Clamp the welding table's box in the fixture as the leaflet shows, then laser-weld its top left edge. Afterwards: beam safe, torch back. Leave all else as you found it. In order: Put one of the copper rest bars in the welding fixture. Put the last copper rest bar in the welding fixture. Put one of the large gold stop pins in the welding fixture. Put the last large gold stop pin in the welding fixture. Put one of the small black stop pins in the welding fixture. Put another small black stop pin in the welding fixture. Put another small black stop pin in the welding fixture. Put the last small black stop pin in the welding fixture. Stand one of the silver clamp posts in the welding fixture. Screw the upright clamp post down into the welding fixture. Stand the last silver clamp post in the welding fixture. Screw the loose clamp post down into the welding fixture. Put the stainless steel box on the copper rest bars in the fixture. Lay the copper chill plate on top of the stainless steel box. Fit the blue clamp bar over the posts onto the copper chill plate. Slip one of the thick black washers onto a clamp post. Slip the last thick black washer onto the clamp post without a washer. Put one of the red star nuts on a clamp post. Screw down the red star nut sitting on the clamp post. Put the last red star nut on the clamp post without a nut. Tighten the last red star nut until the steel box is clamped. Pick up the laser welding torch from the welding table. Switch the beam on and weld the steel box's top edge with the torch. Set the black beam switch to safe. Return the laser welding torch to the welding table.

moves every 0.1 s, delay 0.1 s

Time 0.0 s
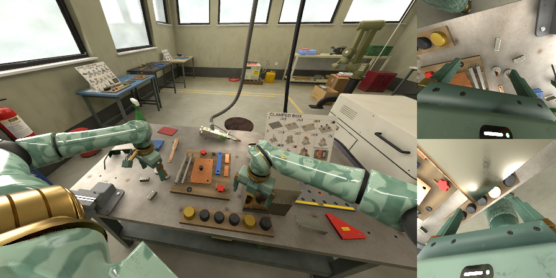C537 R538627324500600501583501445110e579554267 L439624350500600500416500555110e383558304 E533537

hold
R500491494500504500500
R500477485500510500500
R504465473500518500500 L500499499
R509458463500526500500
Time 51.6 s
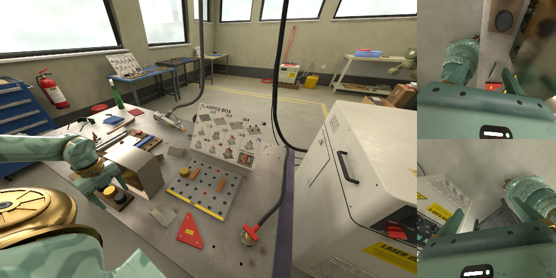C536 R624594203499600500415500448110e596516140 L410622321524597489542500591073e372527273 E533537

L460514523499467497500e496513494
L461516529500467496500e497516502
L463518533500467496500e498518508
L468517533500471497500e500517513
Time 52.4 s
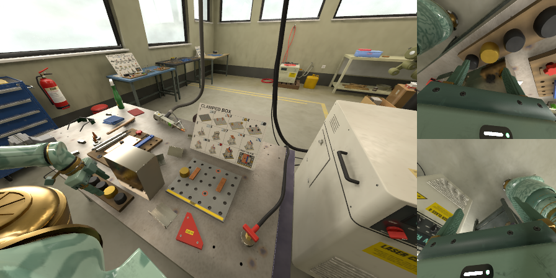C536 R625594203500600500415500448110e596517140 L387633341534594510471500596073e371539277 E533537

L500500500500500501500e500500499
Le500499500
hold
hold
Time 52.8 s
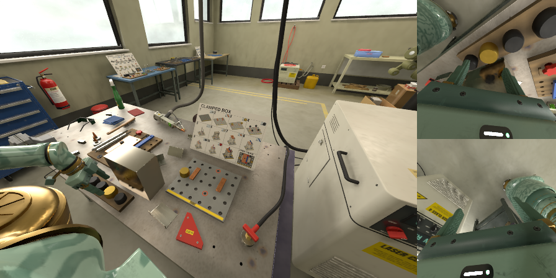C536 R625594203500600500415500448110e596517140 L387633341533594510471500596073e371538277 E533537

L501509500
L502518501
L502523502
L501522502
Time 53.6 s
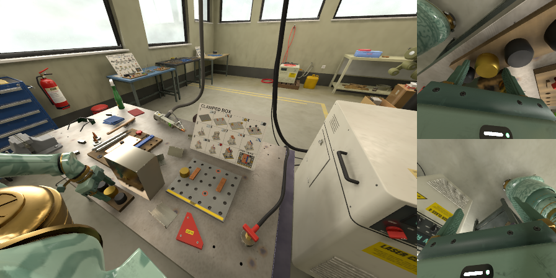C537 R625594203500600500415500448110e596517140 L388647342533594510471500596073e372544285 E533537

hold
L500500499501500500469
hold
hold
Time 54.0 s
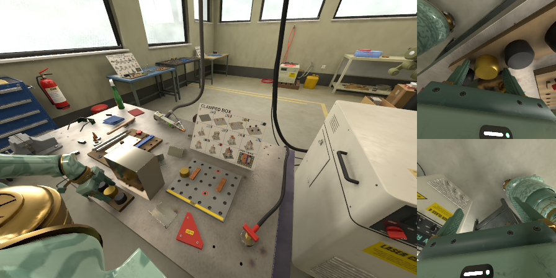C536 R625594203500600500415500448110e596517140 L387647342533594511471499596053e372544285 E533537

hold
hold
hold
L500489500
L501476499500501500500e496492485
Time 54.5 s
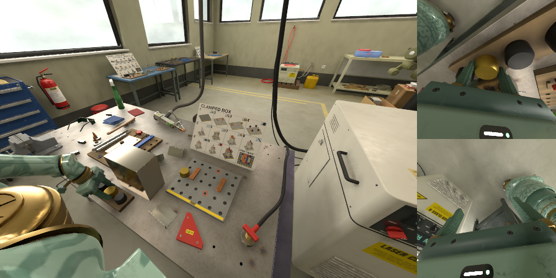C537 R625594203500600500415500448110e596517140 L388646341533594510471500596053e372543284 E533537

L506460495500504500500
L512448489500506500500
L519443485500509499500
L524444483500511499500
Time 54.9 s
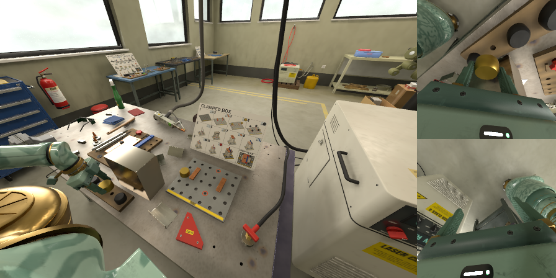C536 R625594203500600500415500448110e596517140 L392626337533594508479499598053e370534274 E533537

L529446483500513499500e502477478
L533449483500514499500e502482479
L540452483500515499500
L545457484500516499500
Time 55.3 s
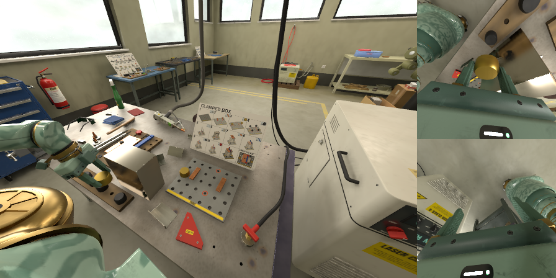C537 R625594203500600500415500448110e596516140 L406605330534594501499499600053e371525265 E533537

L551467487499517499500
L557477489499518499500
L560490493500518499500e501509530
L562500496500518499500
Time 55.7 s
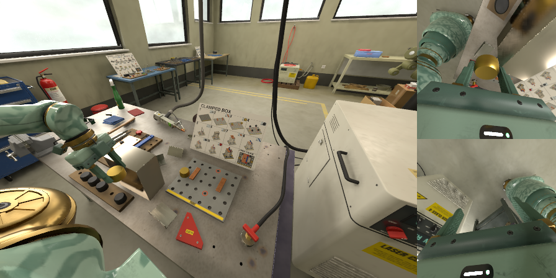C536 R624594203500600500415500448110e596517140 L428596325532594492524500597053e372523272 E533537

L561510499500516499500
L560518501500514499500
L559523503500513499500
L556525504500512499500
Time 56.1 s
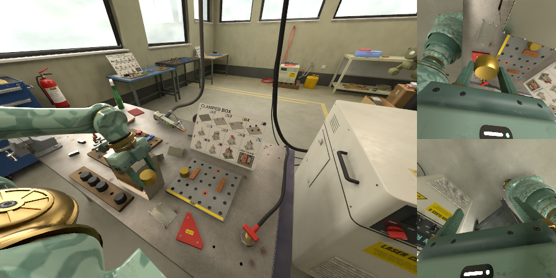C537 R624594203500600500415500448110e596516140 L453603326530594485544500590053e378534296 E533537

L556526506500511499500
L556527507500511499500
L556527508500511499500
L555527509500512499500e549542538
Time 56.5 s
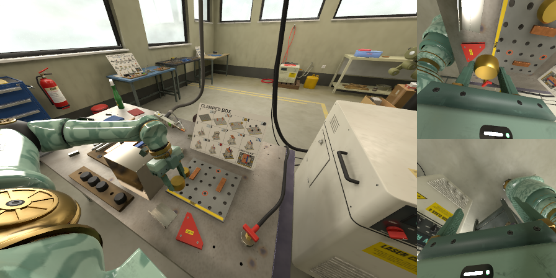C537 R624594203500600500415500448110e596516140 L476615329527594480558501581053e393555317 E533537

L554527510501512499500e553535533
L554528512501512499500
L554528513500512500500
L553528515500512500500
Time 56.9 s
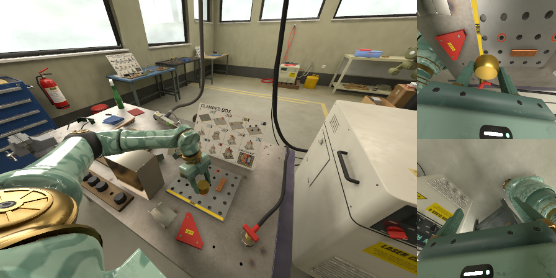C537 R624594202500600500415500448110e596516140 L499627333523594475572501570053e416569329 E533537

L552529516501512499500
L549529516501512499500
L541526514501510500500
L529521512501508500500
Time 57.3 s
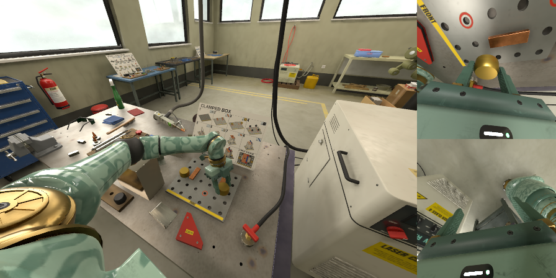C537 R624594202500600500415500448110e596516139 L519640340519594471582501557053e441576332 E533537

L516511507
L505503503
hold
hold
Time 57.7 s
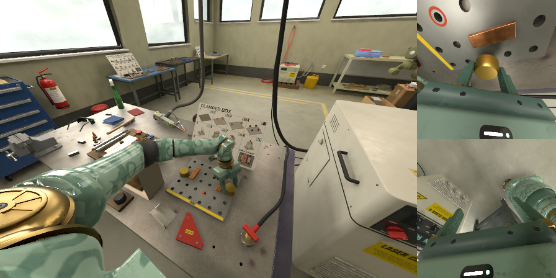C537 R624594202500600500415500448110e596516140 L523643342518594471584500554053e447577332 E533537

hold
hold
L499500500
L497502500
L497503500
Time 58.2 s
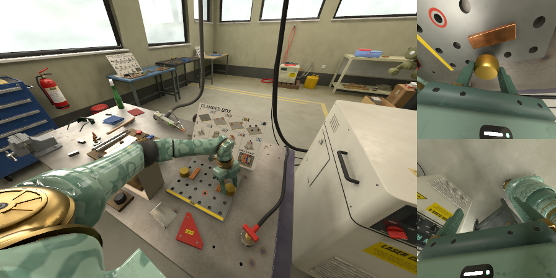C537 R624594202500600500415500448110e596516140 L522644342518594471584500554053e446578332 E533537

L499502499
L501502498
L501501499
L499501500
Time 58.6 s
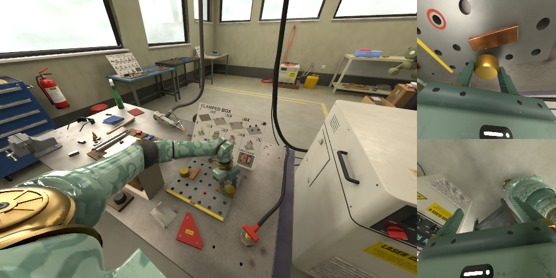C537 R624594203500600500415500448110e596516140 L522646341518594471584500554053e447578332 E533537

L499502501
L499504501
L499505501
L499504501
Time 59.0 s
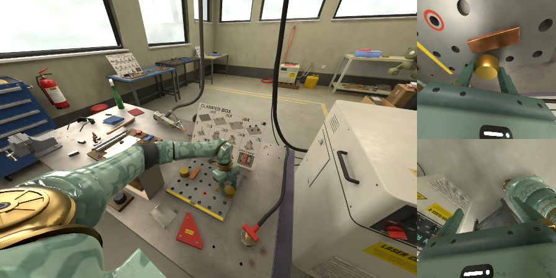C536 R624594203500600500415500448110e596516140 L522648341518594471584500554053e447579331 E533537

L499502501
hold
hold
L499502501500500500511
hold
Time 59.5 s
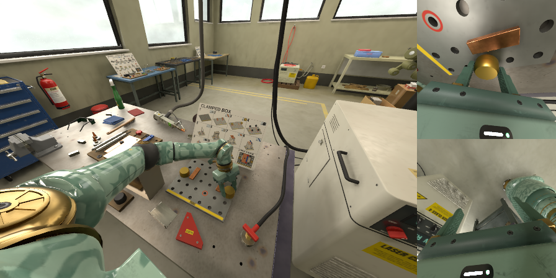C536 R624594203500600500415500448110e596516140 L522648342519594471584500554053e447580331 E533537

L500501500
L500497499
L500485499
L496472502
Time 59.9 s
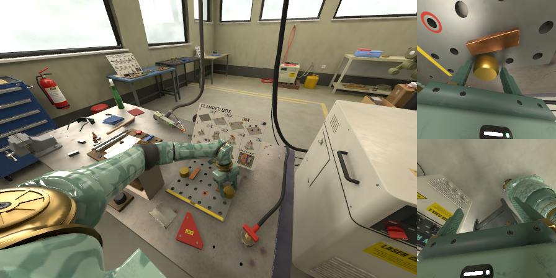C536 R624594203499600500415500448110e596516140 L522647342519594471584500554064e446579332 E533537

L481468512502500501500
L464471523503500502500
L452478530504500503500
L447482533504500503500
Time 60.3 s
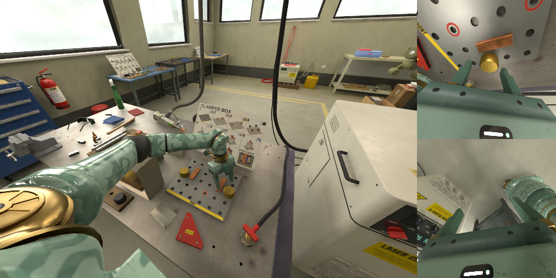C536 R624594203499600500415500448110e596516140 L512635348517595474584499554064e435570334 E533537

L445484533504501504500
L443484533505501504500
L442485532505500504500
L442486531505500504500
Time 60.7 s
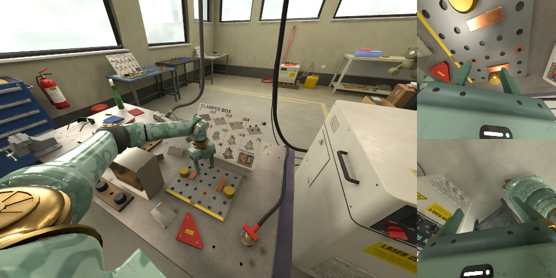C537 R624594203499600500415500448110e596516140 L489628362512597481585500553064e421562333 E533537

L442486530505500504500
L441486530505500504500
L441486529505500504500
L440487528506500504500
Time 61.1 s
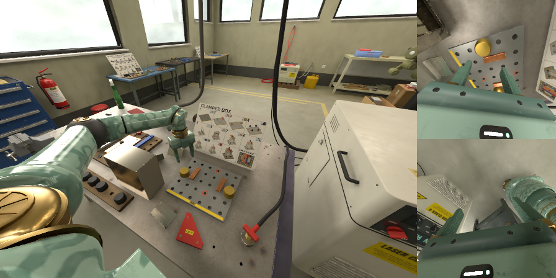C536 R624594203499600500415500448110e596516140 L464622375507599488585500553064e410556329 E533537

L440488526506500504500
L439489525506500504500
L439489524506500504500
L438490522506500504500
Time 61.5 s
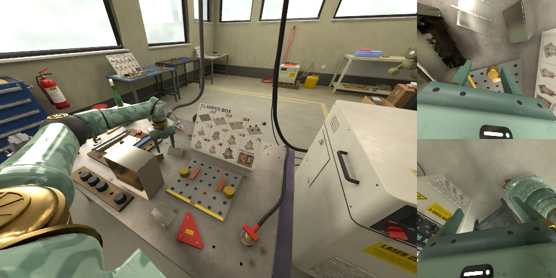C536 R624594203500600500415500448110e596516140 L439618386502600497585500553064e402553325 E533537

L436493518507500504500
L434496513507500505500
L433499505507500505500
L434502498507500505500
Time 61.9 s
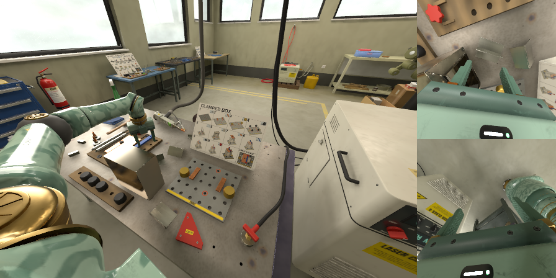C537 R624594203500600500415500448110e596516140 L412615393496600506585500553064e395551319 E533537

L435506491507500505500
L436510486507500504500
L438512481507500504500
L440514477506500504500
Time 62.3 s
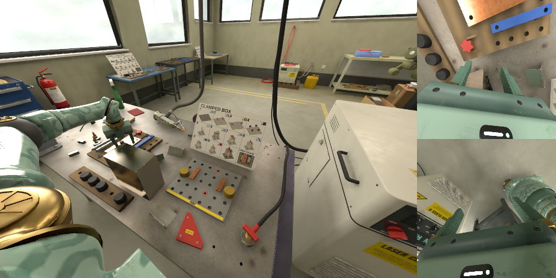C537 R624594203499600500415500448110e596516140 L384619389490598516585500553064e385547309 E533537

L444516473506500503500
L445518469506500503500
L447518467505500503500e486492475
L449519466505500503500e488497479
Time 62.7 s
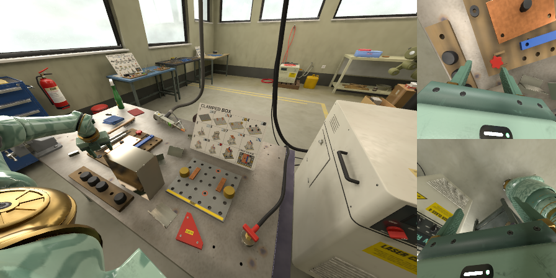C536 R624594203500600500415500448110e596516140 L360626377485596524585500553064e378542299 E533537

L457518468504501503500e491498483
L466515472503501503500e493499485
L480508484e496501492
L492503494
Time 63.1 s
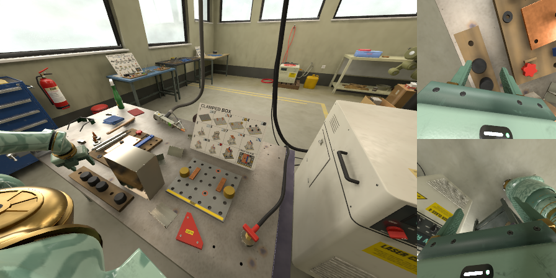C537 R625594203500600500415500448110e596517140 L343633365482594529585500552064e375542292 E533537

hold
hold
hold
hold
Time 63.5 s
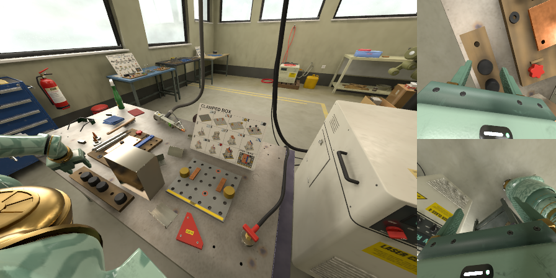C536 R625594203500600500415500448110e596517140 L343634365482594529585500552064e375542293 E533537

L501508499
L502517499
L502521499
L501521499500499500500
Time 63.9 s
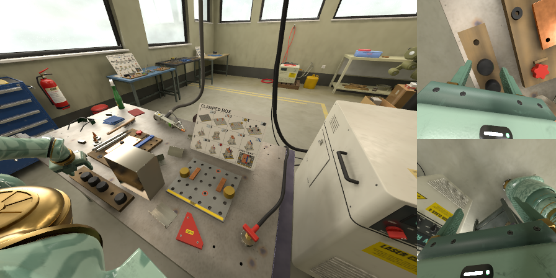C537 R625594203500600500415500448110e596517140 L343640364482594529585500552064e377545296 E533537

L500520499
L500517499
L500510500
L500504500
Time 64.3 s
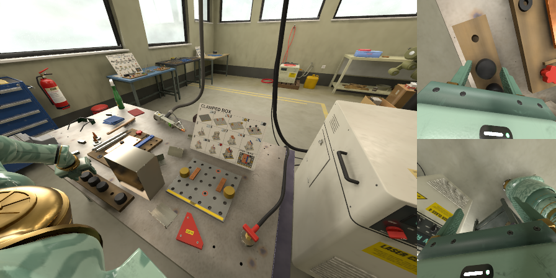C537 R625594203500600500415500448110e596517140 L343647364482594529585500553064e379548300 E533537

hold
hold
L500499499500500500470
hold
L500500500
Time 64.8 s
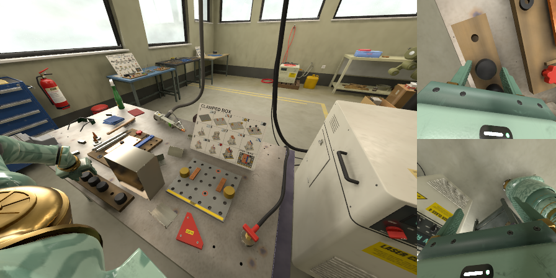C537 R625594203500600500415500448110e596517140 L343647364482594529585500553045e379548300 E533537

hold
hold
hold
L500490500
L502478502500501500500
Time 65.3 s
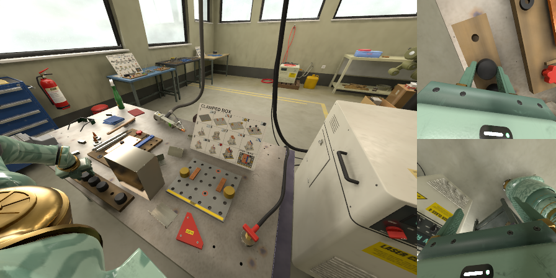C536 R625594203500600500415500448110e596517140 L343647364482594529585500553044e379547299 E533537

L512466510501503499500
L524461520501506499500
L534460529500508500500
L541464533500510500500
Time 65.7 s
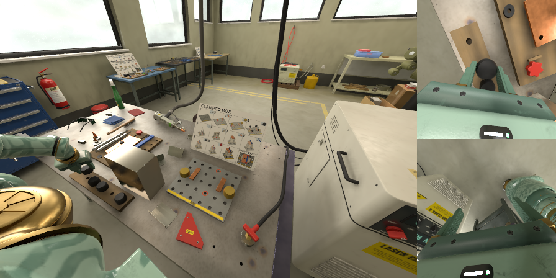C536 R625594203500600500415500448110e596517140 L350633370484594530588500548044e377542295 E533537

L545468533501511500500
L548471531501511500500e504504510
L552474529500512500500
L554478527500512500500
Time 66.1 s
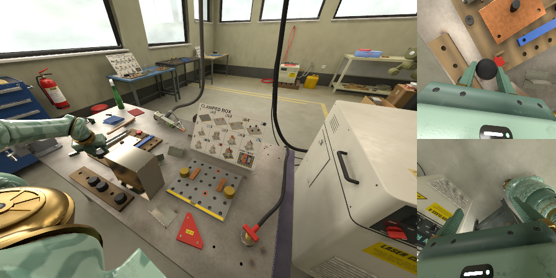C536 R625594203500600500415500448110e596517140 L370620383488594532594500533044e379542299 E533537

L557483523501513500500
L560488519501513499500
L562493514500513499500
L562499510500513500500
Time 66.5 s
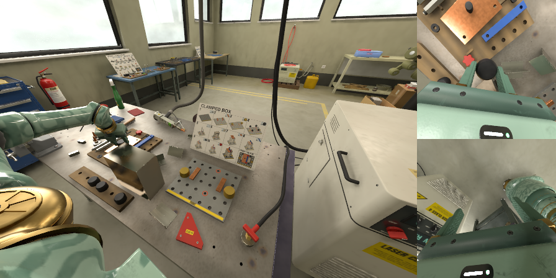C537 R625594203500600500415500448110e596516140 L394614392495594534599500515044e383545306 E533537

L563505505501513500500
L563509501500513499500
L561513497500512499500
L561517494500511500500
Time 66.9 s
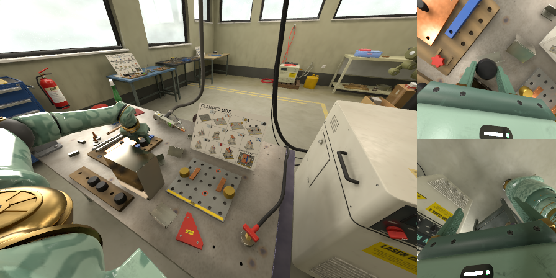C537 R625594203500600500415500448110e596516140 L420617394502594534600500496044e389549313 E533537

L560519493500509500500
L560519493500508499500
L559519492500509499500e525513520
L560520492500510500500e528513520
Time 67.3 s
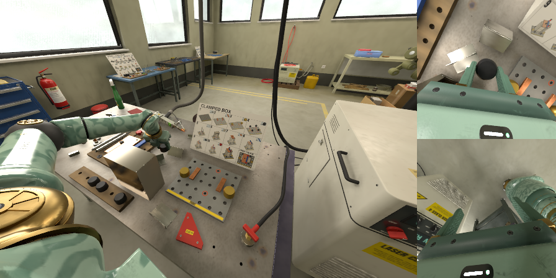C537 R624594203500600500415500448110e596516140 L446626391506594534599500483044e398556321 E533537

L560519494501510500500e532515520
L559520494501511500500
L558520494500512500500
L556520495500513499500
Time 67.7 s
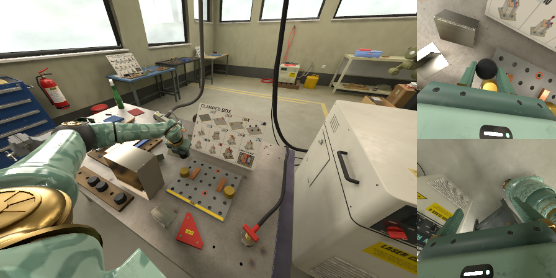C537 R624594203500600500415500448110e596516140 L471635389511594532595500468044e413563329 E533537

L547519497500511499500
L534516498501508500500
L518509498
L505502499500502500500
